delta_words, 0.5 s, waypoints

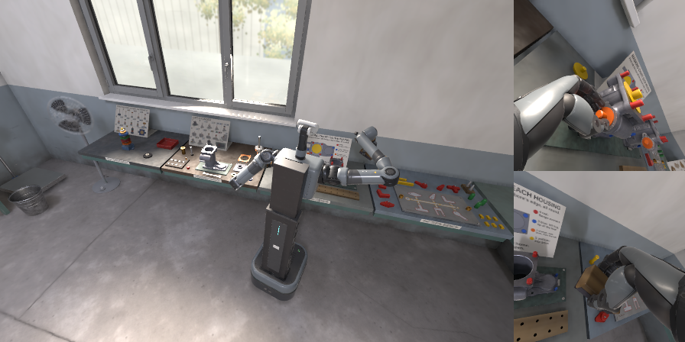R 833 842 1401, 1 100 -1, 75 0 66, 42, tips 16 15 124, 26 73 125, 6 73 124, -15 73 120. L 272 1094 1600, 99 3 -17, -15 -26 -95, 24, tips 17 -26 123, 25 -66 124, 6 -67 125, -13 -41 65. Base. Camera 1221, 2 60 80, 100 -4 0

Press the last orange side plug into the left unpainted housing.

R right 2 down 1 near 2 tipaway 0 close 15t504535491i497481495m502491497r502494499 L right 2 up 1 near 2 tipaway 0 open 17t500512501i500494500m500496500r500500501 B500500500
